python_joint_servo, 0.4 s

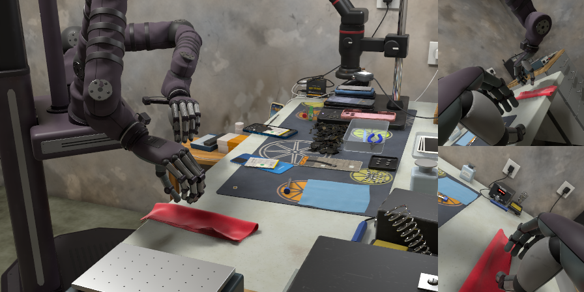R joints 65 15 -37 108 99 51 -123, 151 -726 60, 28 -18 -94, 62 -72 32, 36, tips 15 17 139, 21 68 140, 4 68 140, -12 69 136, -27 71 120. L joints -8 90 64 105 24 -12 -107, 225 -434 75, -17 -65 -74, 9 74 -67, 30, tips 15 -20 140, 21 -65 141, 4 -65 141, -13 -65 136, -27 -68 121. Torso joints 430. Camera -153 -1778 564, 32 88 -34, 94 -35 -3
right.servo_j([1.136, 0.267, -0.653, 1.891, 1.734, 0.894, -2.139])
right.gripper.move(0.036)
right.move_thumb(0.015, 0.017, 0.139)
right.move_index(0.021, 0.068, 0.140)
right.move_middle(0.004, 0.068, 0.140)
right.move_ring(-0.012, 0.069, 0.136)
right.move_little(-0.027, 0.071, 0.120)
left.servo_j([-0.133, 1.568, 1.123, 1.840, 0.412, -0.211, -1.867])
left.gripper.move(0.030)
left.move_thumb(0.015, -0.020, 0.140)
left.move_index(0.021, -0.065, 0.141)
left.move_middle(0.004, -0.065, 0.141)
left.move_ring(-0.013, -0.065, 0.136)
left.move_little(-0.027, -0.068, 0.121)
torso.move(0.430)

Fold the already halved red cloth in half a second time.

right.servo_j([1.376, 0.378, -0.682, 2.167, 2.027, 1.469, -2.646])
left.servo_j([-0.134, 1.568, 1.123, 1.840, 0.412, -0.212, -1.867])
left.move_thumb(0.015, -0.021, 0.140)
